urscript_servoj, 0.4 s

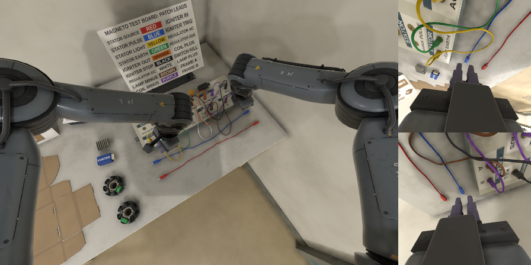R joints 99 16 -127 71 -66 -1 38, 627 -227 106, 22 -27 -94, 94 33 12, 15. L joints 104 8 -127 96 -74 14 120, 434 139 105, -10 33 -94, -80 -58 -12, 15. Torso joints 427. Base. Head -3 66. Camera 219 -3 737, 40 -2 -92, -5 -100 0
servoj([1.7232, 0.2817, -2.2102, 1.2462, -1.1527, -0.0140, 0.6662]) # right
rq_move(214) # right
servoj([1.8143, 0.1318, -2.2211, 1.6838, -1.2891, 0.2503, 2.1001]) # left
rq_move(214) # left
set_torso([0.427])
set_base([0.000, 0.000, 0.0000])
set_head([-0.0516, 1.1586])

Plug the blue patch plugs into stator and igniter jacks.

servoj([1.6503, 0.1768, -2.2692, 1.1808, -1.2217, -0.1431, 0.5534]) # right
servoj([1.7680, -0.0429, -2.3716, 1.5299, -1.2976, 0.4248, 1.8804]) # left
set_base([0.000, 0.000, 0.0001])
set_head([-0.0534, 1.1589])
